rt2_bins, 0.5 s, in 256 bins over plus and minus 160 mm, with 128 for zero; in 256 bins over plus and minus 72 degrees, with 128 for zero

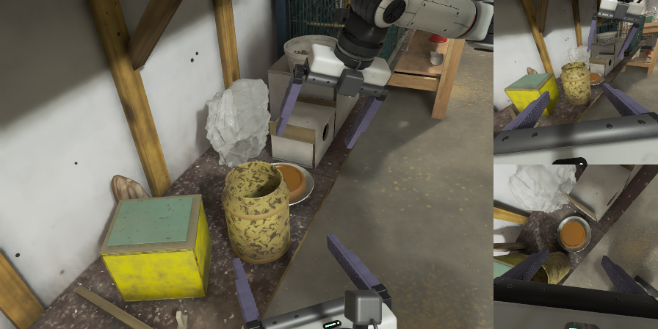R 529 -201 182, 34 3 -94, -82 -48 -31, 128. L 470 68 158, 66 -70 -26, -73 -68 -1, 128. Camera 324 369 583, 43 -67 -61, -87 -48 -9

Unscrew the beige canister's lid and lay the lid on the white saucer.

1 128 128 128 128 128 128 0 128 128 128 128 128 128 0
